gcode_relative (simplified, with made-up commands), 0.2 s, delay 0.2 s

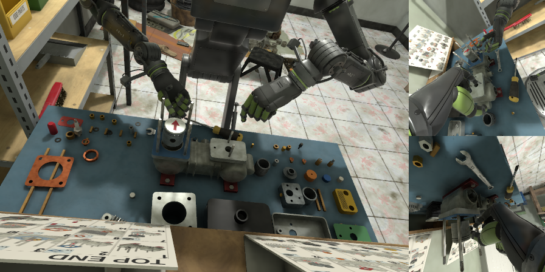R 371 -146 141, 95 27 15, -5 61 -79, 1, tips 15 35 124, 16 58 126, 7 43 74, -10 40 66, -22 39 59. L 371 73 182, 0 0 -100, -31 95 0, 39, tips 15 -10 124, 15 -84 125, 7 -43 74, -10 -40 66, -21 -39 60. Base. Camera 892 -154 662, -66 13 -74, -1 98 18

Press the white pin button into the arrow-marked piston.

T1 G91 G1 X0.1 Y-2.8 Z1.9 A1.0 B-2.0 C-1.7 S0.0
T1 M100 (thumb) 0.6 4.5 -1.1
T1 M100 (index) 0.8 -3.7 -0.9
T1 M100 (middle) -0.1 -0.1 -2.3
T1 M100 (ring) 0.0 0.0 -1.8
T1 M100 (little) 0.9 -0.5 -1.4
T2 G91 G1 X-0.3 Y0.1 Z0.1
